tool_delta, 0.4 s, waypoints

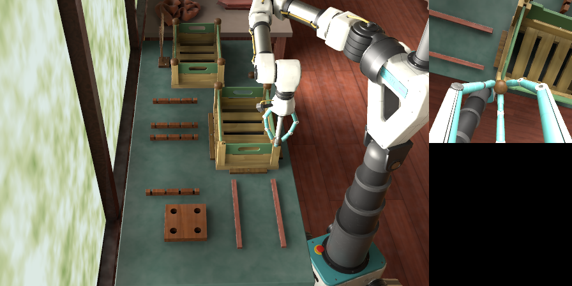R 246 1194 1216, 0 100 0, 21 0 98, 28, tips 0 -20 199, 18 11 198, -18 11 199. Base. Camera 1328, 2 71 71, 100 -2 0

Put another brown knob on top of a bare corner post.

R500500501500500500505t500496500i503502500m497502500 B500500500
